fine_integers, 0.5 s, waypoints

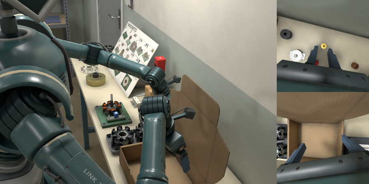R 417 -178 149, 36 10 -93, 26 -97 0, 110. L 578 151 53, 41 0 -91, 0 -100 0, 30. Base. Camera 95 -741 720, 30 82 -49, 94 -33 3
41715,-17831,14854,-30103,-3970,-5780,11000,57830,15079,5270,-30671,-62,-6638,3013,0,0,0

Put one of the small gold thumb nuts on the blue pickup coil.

41699,-17811,14861,-30106,-3971,-5780,11000,59339,14820,1655,-30671,-62,-6638,3013,8,0,-3
